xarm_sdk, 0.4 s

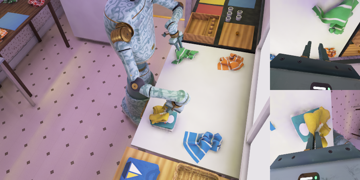R 385 -421 937, -41 0 -91, -91 2 41, 5. L 321 110 1008, 34 0 -94, 32 94 11, 26. Base. Camera 622 -1232 2279, -30 54 -79, 93 36 -11
right.set_servo_cartesian([384.5, -421.4, 937.3, 155.9, -0.2, -91.0])
right.set_gripper_position(35)
left.set_servo_cartesian([320.8, 110.3, 1008.0, 173.2, 18.6, 159.2])
left.set_gripper_position(197)
base.move(0.0, 0.0, 0.0)

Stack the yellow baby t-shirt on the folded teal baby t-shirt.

right.set_servo_cartesian([410.9, -421.3, 911.8, 150.7, -0.4, -90.8])
right.set_gripper_position(0)
left.set_servo_cartesian([320.7, 110.5, 1008.0, 173.3, 18.6, 159.2])
base.move(0.0, -0.2, 0.0)
